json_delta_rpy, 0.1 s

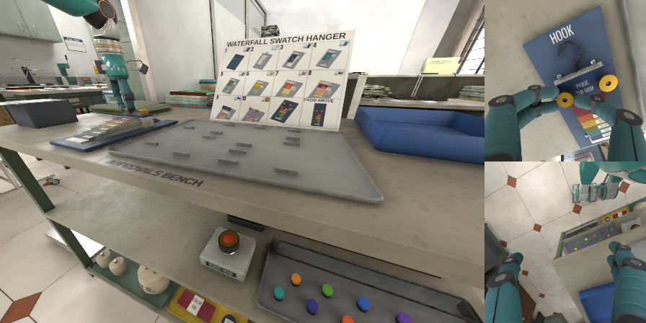R 286 -240 257, 0 -1 -100, 0 100 -1, 126, tips 0 -75 146, 12 74 147, -12 74 147. L 311 663 49, 0 -1 -100, -10 -100 1, 19, tips 0 20 130, 12 -16 130, -12 -17 130. Base. Camera 161 61 138, 66 60 -45, 67 -74 0

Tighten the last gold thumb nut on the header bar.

{"left": {"position": {"x": 0.1, "y": 0.1, "z": -0.4}, "rotation": {"roll": -0.1, "pitch": -0.1, "yaw": 12.3}, "grip": 0.19}}
